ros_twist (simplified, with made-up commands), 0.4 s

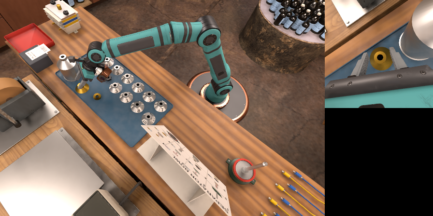R 994 -313 59, 64 -7 -77, -11 -99 0, 54. Base. Camera 961 377 874, -31 -35 -88, -84 53 8

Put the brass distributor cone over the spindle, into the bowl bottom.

twist: {linear: {x: -0.003, y: 0.003, z: -0.024}, angular: {x: 0.00, y: 0.00, z: 0.00}}
gripper: {position: 0.054}
cmd_vel: {linear: {x: 0.000, y: 0.000}, angular: {z: 0.000}}
